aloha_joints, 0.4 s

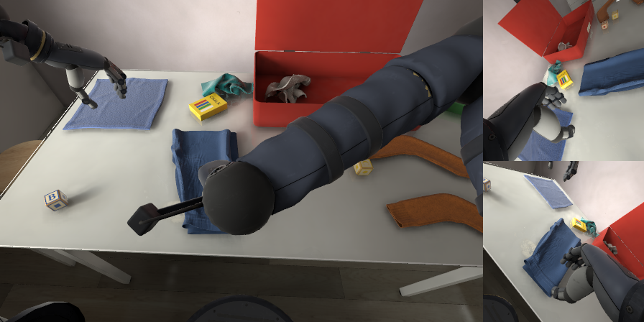R joints 103 5 -100 131 -122 85 -72, 329 78 126, 0 0 -100, 92 39 0, 52, tips 15 13 125, 21 80 126, 4 80 126, -13 81 121, -28 83 110. L joints 83 73 -71 93 105 -69 -27, 542 371 192, 0 0 -100, -71 70 0, 50, tips 15 -15 124, 21 -79 125, 4 -79 125, -13 -80 122, -28 -82 109. Torso joints 566. Base. Head 6 52. Camera 125 8 530, 61 6 -79, 10 -99 0
[1.451, 1.271, -1.233, 1.615, 1.824, -1.211, -0.465, 0.52, 0.015, -0.015, 0.124, 0.021, -0.079, 0.125, 0.004, -0.079, 0.125, -0.013, -0.080, 0.122, -0.028, -0.082, 0.109, 1.805, 0.094, -1.737, 2.295, -2.121, 1.477, -1.259, 0.54, 0.015, 0.013, 0.125, 0.021, 0.080, 0.126, 0.004, 0.080, 0.126, -0.013, 0.081, 0.121, -0.028, 0.083, 0.110, 0.566, 0.000, 0.000, 0.000, 0.103, 0.909]

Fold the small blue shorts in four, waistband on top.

[1.452, 1.270, -1.233, 1.614, 1.824, -1.211, -0.464, 0.52, 0.015, -0.015, 0.124, 0.021, -0.079, 0.125, 0.004, -0.079, 0.125, -0.013, -0.080, 0.122, -0.028, -0.082, 0.109, 1.693, -0.024, -1.794, 2.209, -2.189, 1.602, -1.090, 0.54, 0.015, 0.013, 0.125, 0.021, 0.079, 0.126, 0.004, 0.081, 0.126, -0.012, 0.080, 0.122, -0.028, 0.082, 0.109, 0.566, 0.000, 0.000, 0.000, 0.103, 0.906]
